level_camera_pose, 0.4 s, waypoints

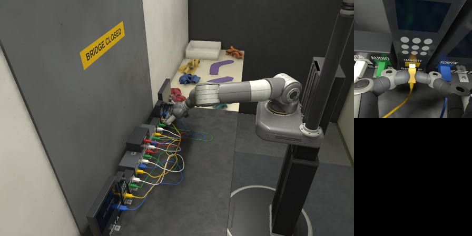R -107 1000 1399, -72 67 20, 23 -4 97, 8, tips 0 -18 159, 30 126 155, 0 13 161, -30 126 155. Camera 1047, -2 58 82, 100 3 0
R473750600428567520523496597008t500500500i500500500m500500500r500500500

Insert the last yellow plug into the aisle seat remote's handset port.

R473749600428567519523496597000t500511493m500483490
